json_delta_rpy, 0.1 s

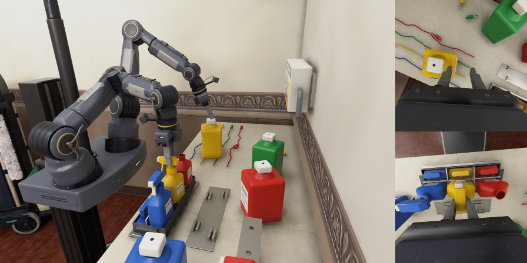R 385 -52 206, 0 0 -100, -2 100 0, 23. L 437 343 252, 35 13 -93, 35 -94 0, 43. Base. Camera 707 -747 593, -28 89 -35, 96 28 -4

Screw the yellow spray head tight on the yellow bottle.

{"right": {"rotation": {"roll": 0.0, "pitch": 0.0, "yaw": -0.2}, "grip": 0.42}}
